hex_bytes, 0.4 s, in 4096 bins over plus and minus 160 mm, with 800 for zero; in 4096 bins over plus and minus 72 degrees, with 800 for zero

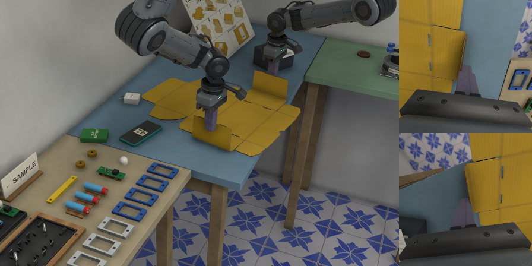R 291 838 1676, 0 100 0, -55 0 -84, 0. L 65 838 1329, 0 100 0, -55 0 -83, 0. Base. Camera 913, 2 54 84, 100 -4 0

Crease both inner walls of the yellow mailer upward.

7D04C17C9800800800FD77E9B3D7C7800800800FFF800800800
